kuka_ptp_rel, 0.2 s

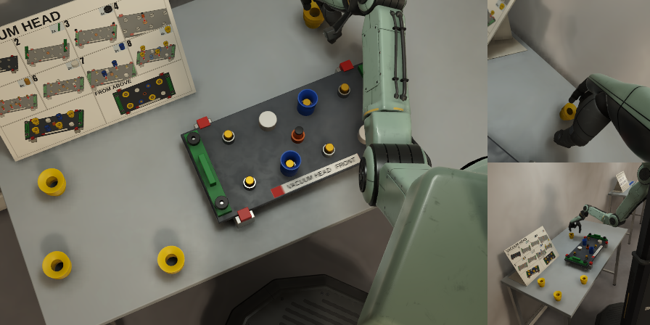R joints -23 24 70 22 -64 -37, 629 325 951, -2 0 -100, 56 83 -1, 50, tips 19 9 149, 19 103 150, 8 52 89, -13 48 79. Torso joints 837. Base. Camera -149 164 2245, 30 13 -94, 41 -91 1

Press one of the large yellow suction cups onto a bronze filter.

PTP_REL {A1 -1.54, A2 4.42, A3 -8.86, A4 -4.84, A5 7.49, A6 8.55}
GRIP(49.9)
